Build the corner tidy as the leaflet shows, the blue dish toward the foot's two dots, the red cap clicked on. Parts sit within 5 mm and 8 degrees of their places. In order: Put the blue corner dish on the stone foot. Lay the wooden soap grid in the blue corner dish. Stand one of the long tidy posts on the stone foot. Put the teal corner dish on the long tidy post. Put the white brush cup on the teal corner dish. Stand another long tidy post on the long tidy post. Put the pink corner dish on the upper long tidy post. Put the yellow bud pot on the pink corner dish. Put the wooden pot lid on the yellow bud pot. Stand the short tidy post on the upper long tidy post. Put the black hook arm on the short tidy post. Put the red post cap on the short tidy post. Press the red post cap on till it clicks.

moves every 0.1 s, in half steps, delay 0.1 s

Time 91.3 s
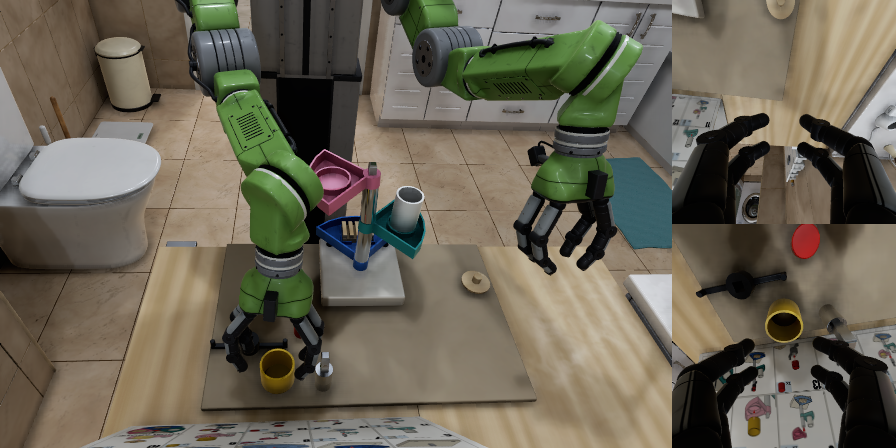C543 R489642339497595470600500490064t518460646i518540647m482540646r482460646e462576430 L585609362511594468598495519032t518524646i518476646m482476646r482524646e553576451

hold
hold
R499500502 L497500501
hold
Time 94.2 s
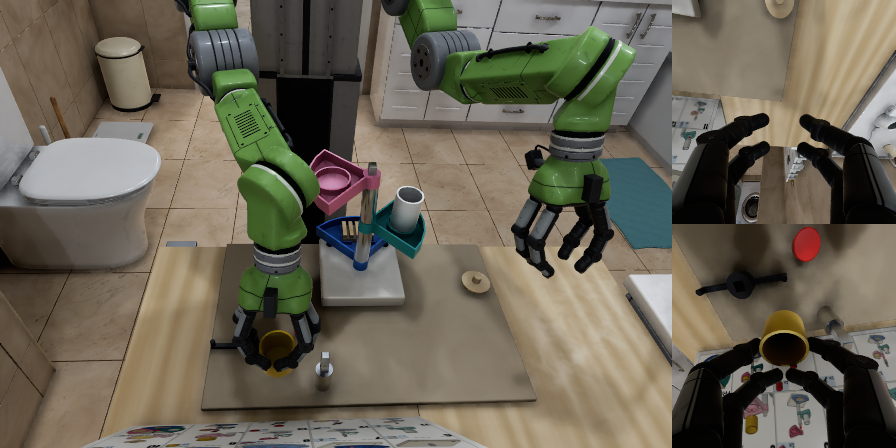C543 R489633340500595469600499498045t518470647i518531647m482509641r482491641e461575432 L585609362512594468598494519032t518524646i518476646m482476646r482524646e553578451

R507398525503484499500
R511400534503484499500
R512404540501486498500
R516408547501486498500
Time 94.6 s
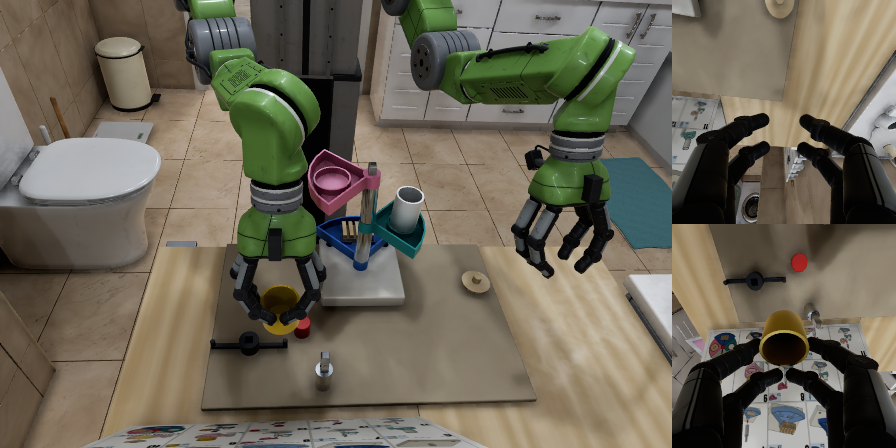C543 R491614346504595470600499508045t518470647i518531647m482509641r482491641e460572436 L585609362512594468598494519032t518524646i518476646m482476646r482524646e553578451

R517412556503484499500
R520418562503484499500e504482519
R524426567502484501500e505484525 Le499506497
R527434574502484501500e504484529
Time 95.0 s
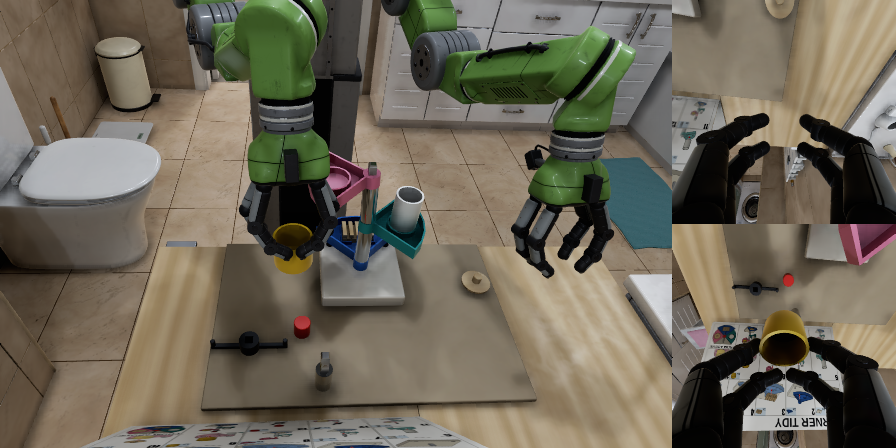C543 R495596358508595470598498519045t518470647i518531647m482509641r482491641e460568441 L585609362512594468598494519032t518524646i518476646m482476646r482524646e553578450

R529442581503484499500
R530452586501484498500
R531464592501484498500
R531480592503486499500
